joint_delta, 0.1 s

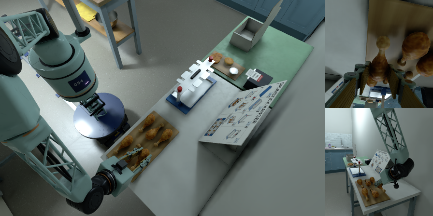R joints 22 55 98 48 61 -152, 769 -68 71, -3 72 -70, -100 -5 0, 42. Torso joints 224. Base. Camera 982 -157 956, -32 35 -88, 74 67 -1

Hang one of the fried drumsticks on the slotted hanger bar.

R469465507431488560491 B500500500
